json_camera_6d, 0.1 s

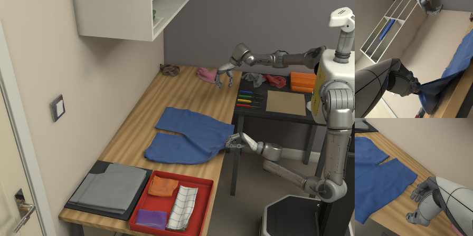R 287 -199 2166, 13 86 49, -96 -1 28, 39, tips 14 24 134, 25 78 135, 6 79 135, -12 79 132. L 264 142 1873, -90 36 25, 37 93 2, 0, tips 18 -46 135, 27 -56 136, 8 -55 135, -11 -51 132. Base. Camera 1195, 0 -85 -53
{"right": {"position": [0.287, -0.199, 2.166], "rotation": [-0.246, 0.512, -0.823, -0.960, -0.012, 0.279], "gripper": 0.039, "thumb": [0.014, 0.024, 0.134], "index": [0.025, 0.078, 0.135], "middle": [0.006, 0.079, 0.135], "ring": [-0.012, 0.079, 0.132]}, "left": {"position": [0.264, 0.142, 1.873], "rotation": [0.226, -0.114, 0.968, 0.372, 0.928, 0.022], "gripper": 0.000, "thumb": [0.018, -0.046, 0.135], "index": [0.027, -0.056, 0.136], "middle": [0.008, -0.055, 0.135], "ring": [-0.011, -0.051, 0.132]}, "base": [0.000, 0.000, 0.000]}

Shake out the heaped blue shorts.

{"right": {"position": [0.287, -0.199, 2.166], "rotation": [-0.246, 0.512, -0.823, -0.960, -0.012, 0.279], "gripper": 0.039, "thumb": [0.014, 0.023, 0.134], "index": [0.025, 0.078, 0.135], "middle": [0.006, 0.078, 0.135], "ring": [-0.012, 0.079, 0.132]}, "left": {"position": [0.266, 0.120, 1.876], "rotation": [0.218, 0.013, 0.976, 0.311, 0.947, -0.082], "gripper": 0.000, "thumb": [0.024, -0.092, 0.108], "index": [0.018, -0.029, 0.122], "middle": [0.006, -0.041, 0.128], "ring": [-0.011, -0.051, 0.131]}, "base": [0.000, 0.000, 0.000]}
